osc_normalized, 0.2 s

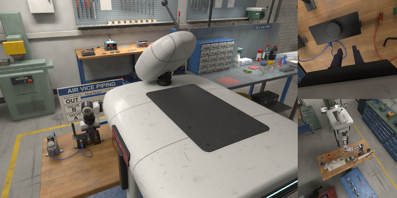R 684 228 108, 12 -1 -99, -3 -100 0, 31. Base. Camera -370 303 880, 81 -37 -46, -41 -91 0

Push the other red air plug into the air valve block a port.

[0.109, -0.330, 0.015, 0.004, -0.009, -0.073, 0.43, 0.000, 0.000, 0.000]
